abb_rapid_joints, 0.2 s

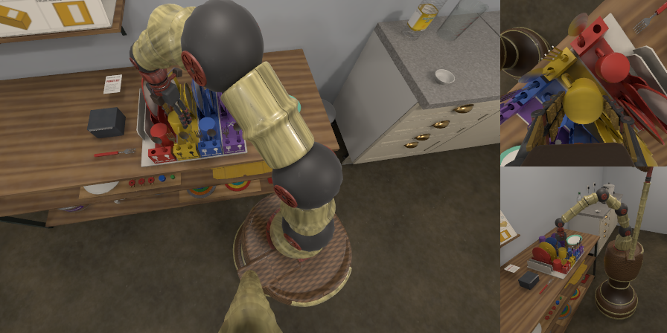R joints -19 19 25 82 0 54 -106, 616 205 153, 0 0 -100, 81 58 0, 73. Torso joints 130. Base. Camera 32 169 837, 36 -18 -92, -44 -90 0
MoveAbsJ [-19.1,18.7,25.3,82.0,0.1,53.8,-106.4], vmax, fine, tool0;
g_MoveTo 72.5;
Set_torso [129.6];
Set_base [0.0,0.0,0.0];

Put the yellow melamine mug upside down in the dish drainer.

MoveAbsJ [-19.4,18.9,25.8,82.3,-0.1,52.6,-107.6], vmax, fine, tool0;
g_MoveTo 63.5;
